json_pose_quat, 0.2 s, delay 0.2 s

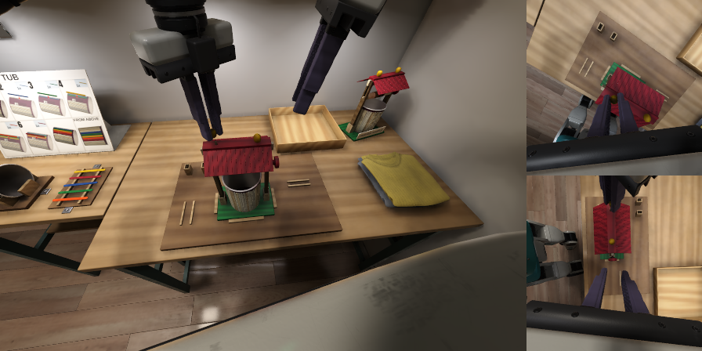R 429 -177 346, 8 23 -97, 94 -34 0, 30. L 461 -3 291, 0 0 -100, 51 -86 0, 15. Base. Head -16 50. Camera 143 -22 510, 61 -18 -77, -28 -96 0
{"right": {"position": [0.429, -0.177, 0.346], "rotation": [0.071, -0.812, -0.570, -0.100], "gripper": 0.030}, "left": {"position": [0.461, -0.003, 0.291], "rotation": [0.001, -0.965, -0.264, 0.000], "gripper": 0.015}, "base": [0.000, 0.000, 0.000], "head": [-0.281, 0.879]}

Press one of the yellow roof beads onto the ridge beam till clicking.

{"right": {"position": [0.429, -0.177, 0.345], "rotation": [0.071, -0.812, -0.570, -0.101]}, "left": {"position": [0.459, -0.006, 0.290], "rotation": [-0.001, -0.965, -0.264, 0.002], "gripper": 0.000}, "head": [-0.278, 0.878]}
